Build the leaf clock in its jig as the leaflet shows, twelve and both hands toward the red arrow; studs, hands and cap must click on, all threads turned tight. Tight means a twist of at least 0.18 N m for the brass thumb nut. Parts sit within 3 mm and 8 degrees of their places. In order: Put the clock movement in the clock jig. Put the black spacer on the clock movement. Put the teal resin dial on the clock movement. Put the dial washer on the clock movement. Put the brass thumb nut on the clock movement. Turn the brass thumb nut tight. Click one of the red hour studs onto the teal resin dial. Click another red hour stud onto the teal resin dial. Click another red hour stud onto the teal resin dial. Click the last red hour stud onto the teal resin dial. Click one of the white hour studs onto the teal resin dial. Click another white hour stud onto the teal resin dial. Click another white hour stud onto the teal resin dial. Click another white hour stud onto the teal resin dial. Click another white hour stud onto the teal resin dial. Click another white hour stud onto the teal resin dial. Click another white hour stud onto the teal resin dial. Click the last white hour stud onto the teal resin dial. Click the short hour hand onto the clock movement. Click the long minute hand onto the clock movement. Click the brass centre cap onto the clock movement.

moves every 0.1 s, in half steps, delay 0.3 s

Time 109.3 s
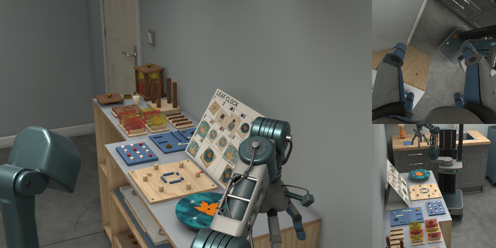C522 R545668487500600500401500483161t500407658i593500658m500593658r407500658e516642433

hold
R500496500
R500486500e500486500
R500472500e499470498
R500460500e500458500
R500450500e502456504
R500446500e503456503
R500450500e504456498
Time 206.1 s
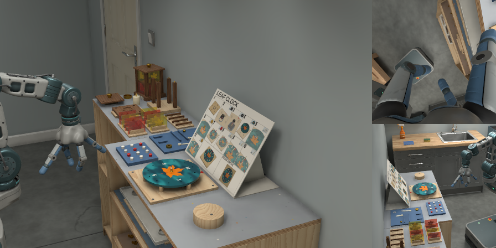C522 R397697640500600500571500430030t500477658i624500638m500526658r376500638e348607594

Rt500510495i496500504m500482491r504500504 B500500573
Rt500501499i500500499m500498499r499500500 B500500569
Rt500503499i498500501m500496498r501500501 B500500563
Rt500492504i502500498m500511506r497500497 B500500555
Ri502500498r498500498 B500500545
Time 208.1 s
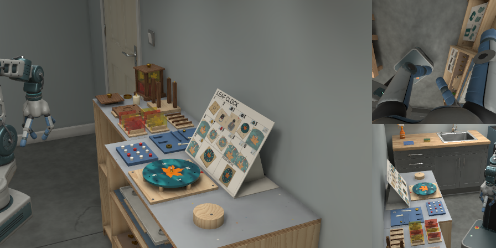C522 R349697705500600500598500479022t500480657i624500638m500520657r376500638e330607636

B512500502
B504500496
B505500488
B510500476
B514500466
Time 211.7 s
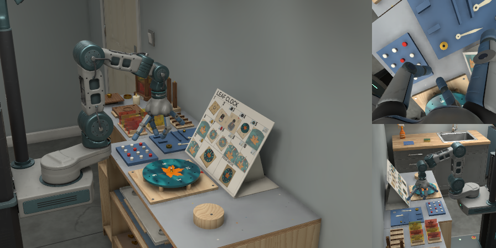C522 R472697708500600499569499428022t500480657i624500638m500520657r376500638e412607676

R507500543500464500500
R507500543500464500500
R507500543500462500500
R506500543500462500500
R506500541500462500500
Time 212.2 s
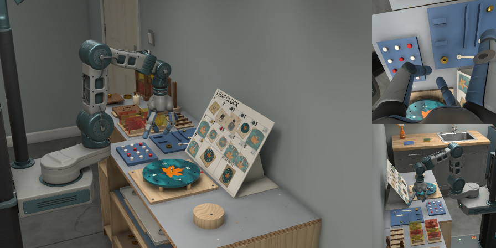C522 R473697718500600498590499456022t500480657i624500638m500520657r376500638e418608680

R508500537500462500500
R510500536500462500500
R512500536500464500500
R512500536501464498500
R514500537501462498500
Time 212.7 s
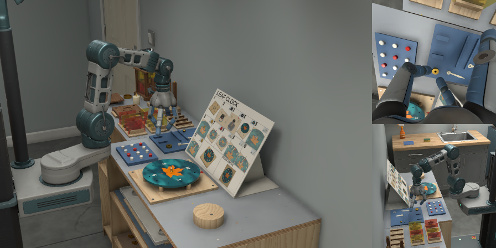C522 R475697729500600497600499491022t500480657i624500638m500520657r376500638e423609686

R515500533500462500500
R518502532498462499500
R521502531498462499500
R523502530500464500500
R524502528500464500500
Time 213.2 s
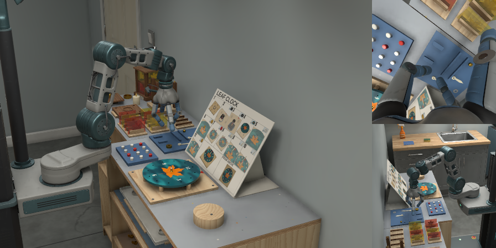C522 R479697739502600497597499526022t500480657i624500638m500520657r376500638e429611692

R523502524500462500500
R525502524500462500500
R532504523500466500500
R551506530500476500500
R568506536501486498500
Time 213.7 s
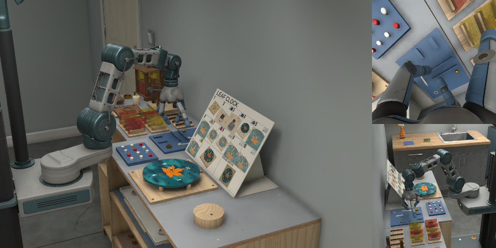C522 R485698747502600496582500558022t500480657i624500638m500520657r376500638e435615698

R577510533
R580514521
R575520498
R567524476
R556528452
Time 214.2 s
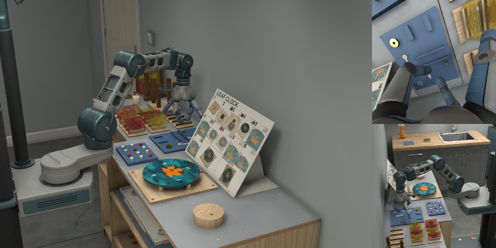C522 R499699755503600497568500573022t500480657i624500638m500520657r376500638e446625707

R549532437
R539528440
R527520457
R512510479
hold
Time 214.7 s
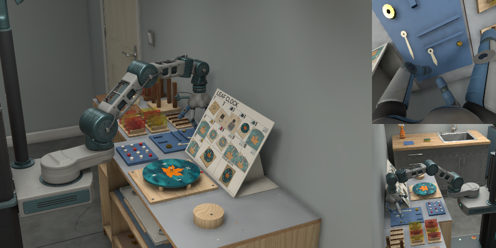C522 R516706747503600497569500573022t500480657i624500638m500520657r376500638e457633706

R501500498
hold
R500502500
R501508496
R502516494
R502520494
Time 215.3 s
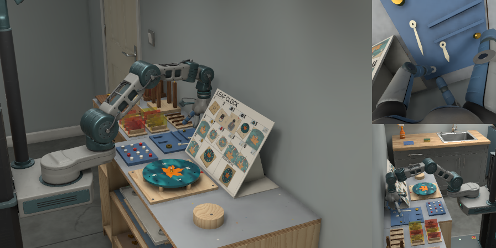C522 R520709741504600497569500573022t500480657i624500638m500520657r376500638e459633702

R500520496
R501520498
R501518498
R501512498
R500504500
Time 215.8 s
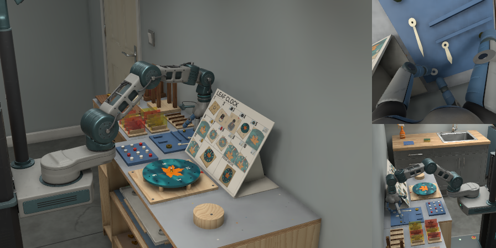C522 R520713740504600497569500573022t500480657i624500638m500520657r376500638e460633702

Rt500500501
hold
Rt500504501m500496501
Rt500504500m500496500
R500504500498500499500t500505500m500495500
Rt500506500m500494500
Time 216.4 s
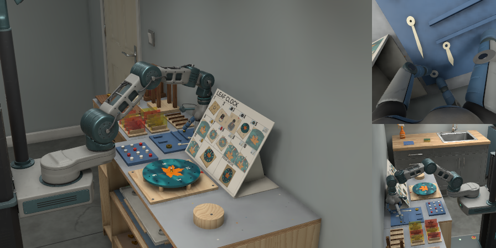C522 R520715740504600497569500573021t500480657i624500638m500520657r376500638e460633702

Rt500505500
Rt500505500m500495500
Rt500505500m500495500
Rt500505500m500495500
R500504500t500505500m500495500
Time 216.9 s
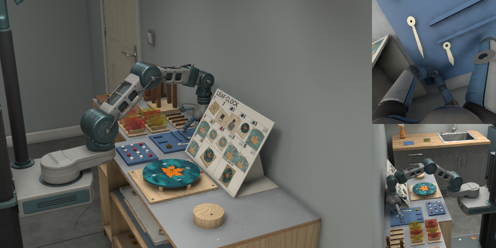C522 R520715740504600496569500573007t500488658i624500638m500513658r376500638e460633702

Rt500502499m500497499
Rt500505497i496500503m500493496r504500504
Rt500505496i493500506m500492495r507500506
Rm500492495
Ri493500505r507500505
R500504500i493500505r507500505
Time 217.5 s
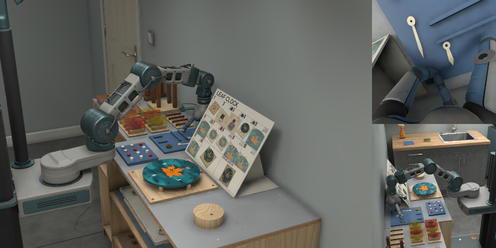C522 R520715740504600496569500573000t500491658i624500638m500510658r376500638e460634702

R499492502i493500505r507500505
R498480506i493500504r507500505
R494470511i494500504r507500505
R493470514i494500504r507500505
R497482509r507500504
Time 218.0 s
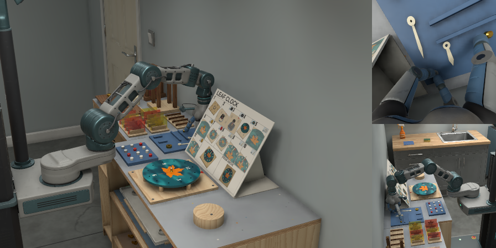C522 R520715740504600496569500572001t500491658i613500646m500510658r387500646e460634702

R499494504i496500503r504500502
Ri496500503
Rr502500501
R499498504
R489490517
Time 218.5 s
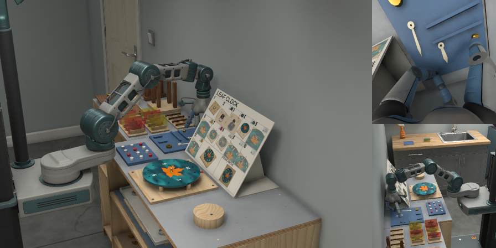C522 R519709742504600496569500573001t500491658i606500652m500510658r396500653e459633703

R476480536i501500499
R463470553
R454466555
R445468539i499500500
R435474519
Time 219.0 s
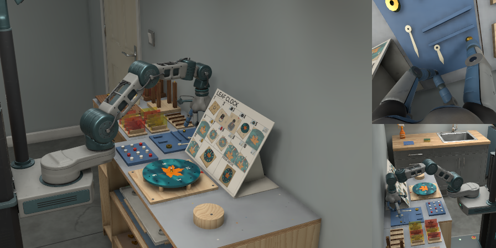C522 R517707746504600496569500572001t500491658i603500654m500510658r398500654e457633705

R426480492
R421486473
R421490460
R428492452499502502500
R440492444501510503500
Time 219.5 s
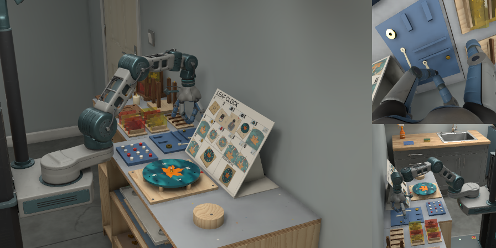C522 R501700754504600496569500572001t500491658i602500653m500510658r398500654e446625707

R453494436501520503500
R466496424501530503500
R477496417501534503500
R489496409501536503500
R498498401499538502500
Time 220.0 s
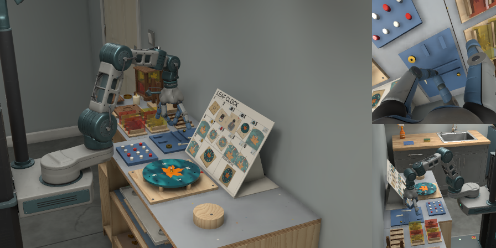C522 R483697740504600497574499567001t500491658i602500653m500510658r398500654e432612692

R505500400499538502500
R507500400501538503500
R508500398501538503500
R508500398499538502500
R507500400499536502500
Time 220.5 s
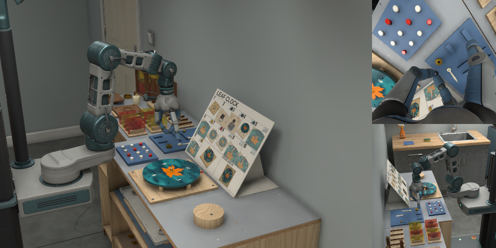C522 R481697715503600497592499539001t500491658i602500653m500510658r398500654e424608676

R507500400500536500500
R508500398502538501500
R508498398502538501500
R508500398499538502500
R507500400499536502500
